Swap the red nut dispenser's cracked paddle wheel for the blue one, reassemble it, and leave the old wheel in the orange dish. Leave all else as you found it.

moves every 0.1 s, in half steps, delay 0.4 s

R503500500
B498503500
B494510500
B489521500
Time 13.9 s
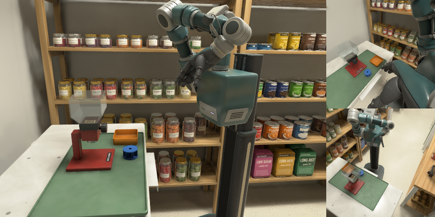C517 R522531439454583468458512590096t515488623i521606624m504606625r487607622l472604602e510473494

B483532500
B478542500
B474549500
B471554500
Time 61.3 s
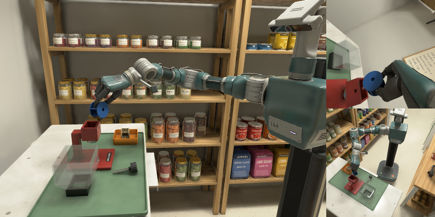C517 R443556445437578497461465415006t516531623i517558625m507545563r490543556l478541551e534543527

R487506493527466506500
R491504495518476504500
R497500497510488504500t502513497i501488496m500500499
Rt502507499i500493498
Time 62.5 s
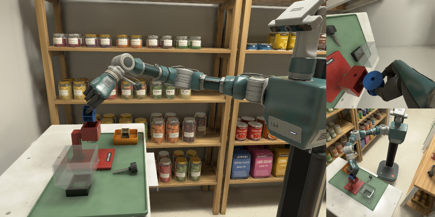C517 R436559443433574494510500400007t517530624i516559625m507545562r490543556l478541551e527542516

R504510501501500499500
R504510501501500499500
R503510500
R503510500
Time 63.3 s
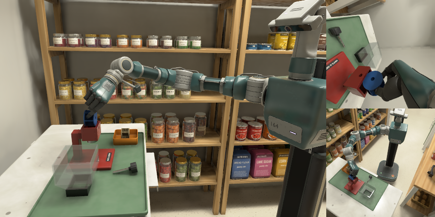C517 R436564444436576493511501401007t517530624i516559625m507545562r490543556l478541551e527544516

R504510498
R504510498
R504510498
R504510498
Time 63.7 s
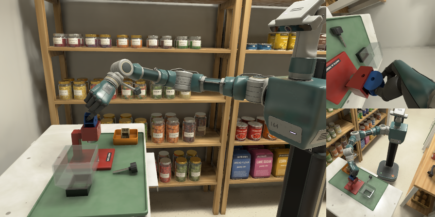C517 R436567444436576493511501401007t517530624i516559625m507545562r490543556l478541551e527545516

R504510498
R501510499e499498499
R501508499
R503508500
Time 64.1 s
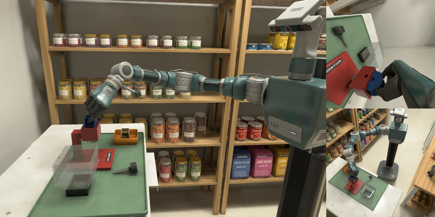C517 R436569444436576493511501401007t516530624i516559625m507545562r490543556l478541551e527546517

R504510498
R504510498
R504510498
R503508500
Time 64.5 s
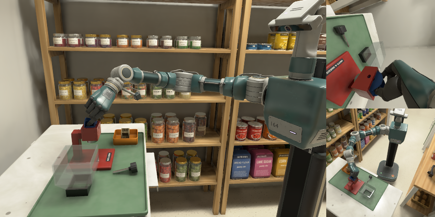C517 R436572444436576493511500401007t516530624i516559625m507545562r490543556l478541551e527546517

R503504500
R503498500t502510497i501489496
Rt502511497
hold
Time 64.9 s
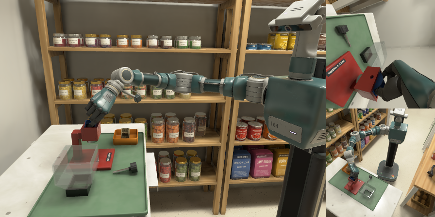C517 R436574444436576493511500401007t516530624i516559625m507545562r490543556l478541551e528547517

Ri502489496
hold
hold
R501498499t501507498i501493497
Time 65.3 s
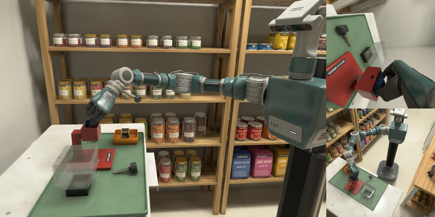C517 R436574444436576493511501401006t516531624i516559625m507545562r490543556l478541551e528547517

Rt500502500i500498500
R503498500t500499500i500501500
Rt500498500i500501500
Rt500498500i500501500
Rt500497500i500502500
Rt500494500i500508500m500500502r500499502l500499502
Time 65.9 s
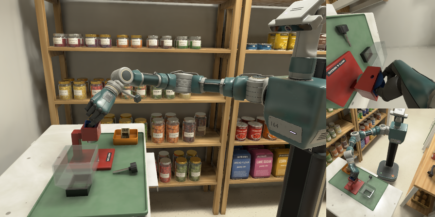C517 R436574444436576493511501401007t516531624i516560625m507545562r490543556l478541551e528547517

Rm500499507r500500504l500499504
Rt499497500i499506500m500499506r500499503l500499503
Rm500500506r500498506l501499505
Ri499503500m500500502
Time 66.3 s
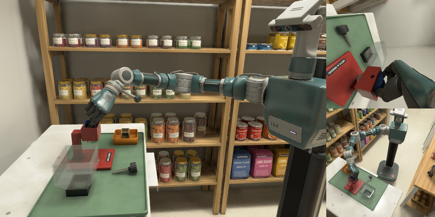C517 R436574444436576493511501401011t516528624i516562625m507545562r490543556l478541551e528547517

Rt500498501i500504500m499500502r500500503l501499504
Rt500498501m499500502r500500502l500500502
Rr500500502
Rt500497501i499504501m500500502l500500501
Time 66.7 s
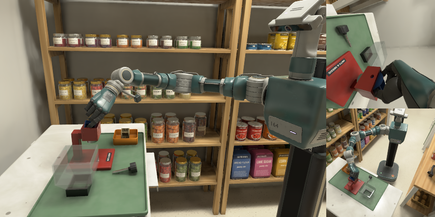C517 R436574444436576493511500401016t515525624i515568625m507544570r490541562l479540556e528547517

R503496497m500500502
R503480497i499505501m500500502
R508464497t500497500m500500502
R524452495501500499500t500499499i500502500
R545456493t500501500i500498500
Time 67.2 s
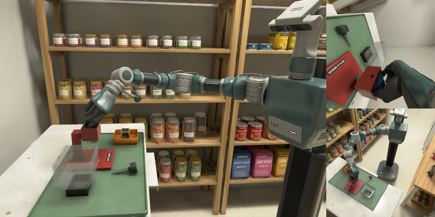C517 R436574444436576493511501401017t515525625i515569625m506543572r490541566l479539560e528547517

R573480487500498497500t500501500i500497500
R594510482500498494500t500499500i500499500
R598532475501498493500e525506543
R594546471501498493500t500497500i500502500e522506532
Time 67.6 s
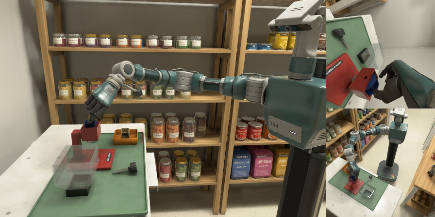C517 R440565443436577493511501401021t515522624i515573626m506543574r490541566l479539560e528544519

R585558468501498493500t500497500i500503500e519508526
R578568467501498493500e512516514
R573572467501496493500t500496500i500504500e509520511
R571572468501496493500t500498500i500502500
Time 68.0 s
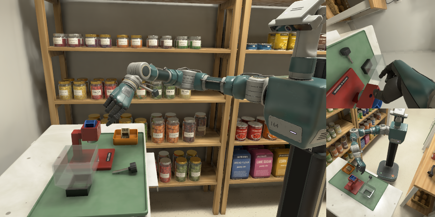C517 R460571438440579493513501401022t515521625i515572626m506543574r490541566l479539560e534544527

R567568470500498494500t500494500i500505500
R559560473500498494500t500498500i500502500
R542544479t500495500i500504500
R528528485500500497500
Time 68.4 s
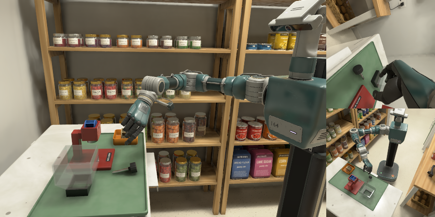C517 R475586431444582492515501401027t515518625i515576626m506543574r490541566l479539560e536548530

hold
hold
R503498500
hold
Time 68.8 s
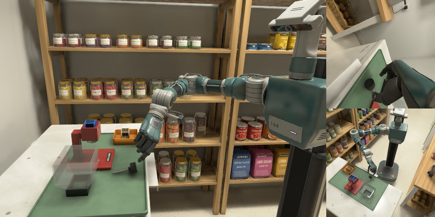C517 R485596427446584492515500401034t514513625i515580626m506543574r490541566l479539560e536551529

R499502499500498500500t501502500i500499500
R489516497500496500500
R480528498500496500500
R479534496500496500500t500506499i500495499m500500499l500500499
R480532495t500503500i500497500m500501500l501500500
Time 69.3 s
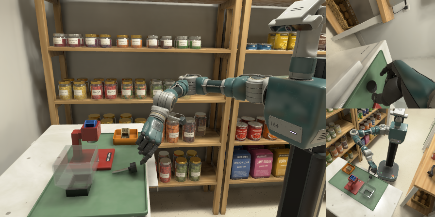C517 R485597427447584492516500401035t515512625i515581626m506543574r490541566l479539560e536551529

R484528496t500504500i500496500m500500499
R489522497t500499500i500501500m500500501
R494510497t500499500i500501500
Ri500501500
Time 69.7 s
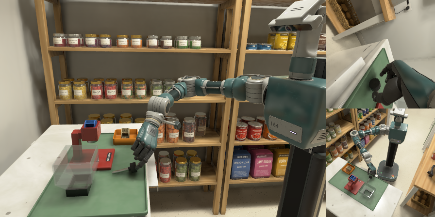C517 R480604426447584490518500402028t515517624i515577625m506544574r490541566l479539559e534554527

hold
Rt500504500i500496500
Rt500505500i500495500
Rt500505500i500495500
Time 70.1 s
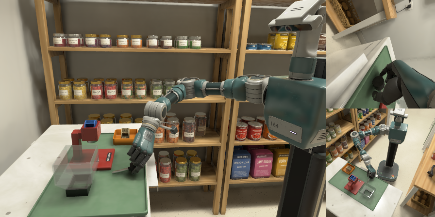C517 R478607426447584490518500402029t515517624i515577626m506544575r490541566l479539560e534555526

Rt500504500i500494500
Rt500504500i500495500
Rt500504500i500494500
Rt500501499i500497499
Rt500506499i501492498m500500498r500500499l500500499
